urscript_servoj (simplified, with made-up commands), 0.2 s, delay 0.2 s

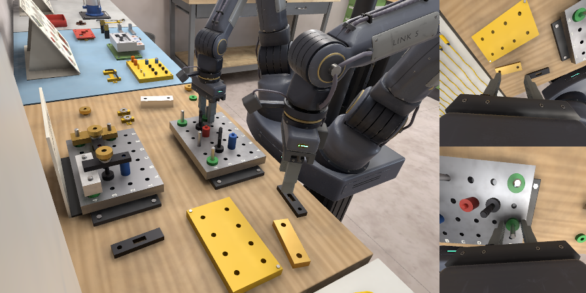R joints -38 21 -26 126 -16 40 15, 339 -151 59, 0 0 -100, 17 -99 0, 35. L joints 30 8 33 107 -27 69 -22, 388 279 172, 0 0 -100, -56 -83 0, 50. Torso joints 529. Base. Camera 733 600 540, -42 -70 -57, -88 46 8
right: servoj([-0.6631, 0.3733, -0.4621, 2.2031, -0.2773, 0.7019, 0.2704])
right: rq_move(173)
left: servoj([0.5321, 0.1415, 0.5726, 1.8611, -0.4627, 1.2126, -0.3849])
left: rq_move(139)
set_torso([0.529])
set_base([0.000, 0.000, 0.0000])

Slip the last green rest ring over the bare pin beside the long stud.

right: servoj([-0.6852, 0.3313, -0.4628, 2.1883, -0.2835, 0.7619, 0.2814])
right: rq_move(154)
left: servoj([0.5322, 0.1406, 0.5727, 1.8616, -0.4622, 1.2126, -0.3852])
set_base([0.000, 0.000, -0.0001])
